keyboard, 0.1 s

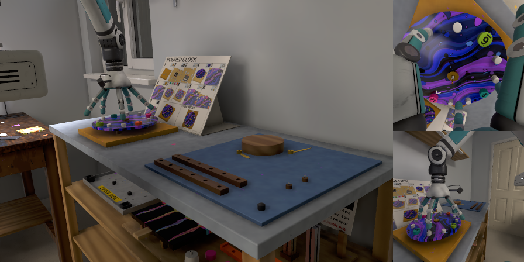R -288 212 1171, 0 100 0, -35 0 94, 158, tips 0 -87 146, 113 -37 129, 51 71 147, -51 71 147, -111 -36 131. Base. Camera 295, -1 24 97, 100 4 0

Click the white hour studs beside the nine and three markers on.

> f2
